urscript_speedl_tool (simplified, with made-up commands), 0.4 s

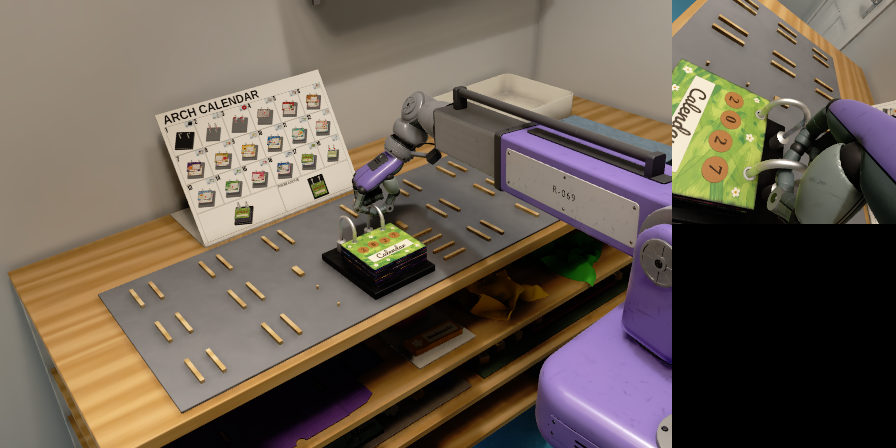R 35 700 1198, 0 100 0, -95 0 -30, 0, tips 17 41 103, 20 52 101, 7 33 75, -8 30 70, -18 31 63. Base. Camera 785, -3 51 86, 100 6 0

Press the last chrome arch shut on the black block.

speedl(in_tool([-0.011, 0.000, -0.016, 0.00, 0.00, 0.00]), a=5)
rq_move(255)
set_thumb([0.000, 0.000, 0.000])
set_index([0.000, 0.000, 0.000])
set_middle([0.000, 0.000, 0.000])
set_ring([0.000, 0.000, 0.000])
set_little([0.000, 0.000, 0.000])
set_base([0.000, 0.000, 0.000])
